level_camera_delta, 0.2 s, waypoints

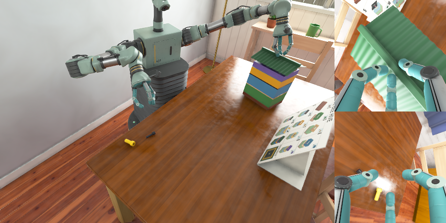R -74 605 715, 34 64 -69, -60 -42 -69, 50, tips 0 -33 146, 28 17 146, -28 17 146. L 652 489 1033, 19 89 -42, -95 6 -31, 19, tips 0 26 150, 7 -9 146, -15 -5 147. Base. Camera 807, 2 68 74, 100 -3 0

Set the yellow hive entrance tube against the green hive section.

R500500500500500499501t500499500i501500501m499500501 L494480506499500499524t500506497i519493500m489491500 B500500500
